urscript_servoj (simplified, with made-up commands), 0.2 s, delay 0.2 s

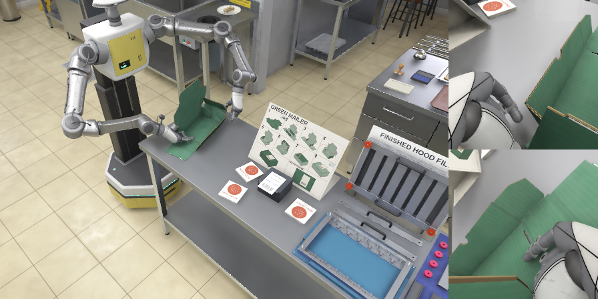R joints 40 50 -66 114 45 -27 131, 588 -22 45, -9 97 -22, 76 -7 -65, 60, tips 10 -2 134, 19 103 136, 7 47 80, -10 43 71. L joints 71 58 -92 69 -53 47 172, 658 218 41, -44 -25 -86, -85 43 31, 25, tips 15 -22 122, 17 -79 123, 7 -47 81, -11 -44 71. Torso joints 746. Base. Camera 1723 -946 1245, -50 54 -68, 73 68 -1
right: servoj([0.6953, 0.8733, -1.1460, 1.9815, 0.7923, -0.4792, 2.2853])
right: rq_move(106)
right: set_thumb([0.010, -0.002, 0.134])
right: set_index([0.019, 0.103, 0.136])
right: set_middle([0.007, 0.047, 0.080])
right: set_ring([-0.010, 0.043, 0.071])
left: servoj([1.2430, 1.0057, -1.6075, 1.2045, -0.9273, 0.8172, 3.0035])
left: rq_move(194)
left: set_thumb([0.015, -0.022, 0.122])
left: set_index([0.017, -0.079, 0.123])
left: set_middle([0.007, -0.047, 0.081])
left: set_ring([-0.011, -0.044, 0.071])
set_torso([0.746])
set_base([0.000, 0.000, 0.0000])

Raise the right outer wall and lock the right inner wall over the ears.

right: servoj([0.6946, 0.8661, -1.1666, 1.9550, 0.8360, -0.4650, 2.2798])
right: rq_move(85)
right: set_thumb([0.010, 0.001, 0.134])
right: set_index([0.005, 0.125, 0.126])
right: set_ring([-0.011, 0.047, 0.076])
left: servoj([1.3398, 0.9685, -1.7532, 1.2118, -0.8177, 0.7566, 2.9950])
left: rq_move(195)
left: set_thumb([0.015, -0.023, 0.123])
left: set_middle([0.006, -0.047, 0.080])
set_torso([0.744])
set_base([0.000, 0.000, 0.0002])
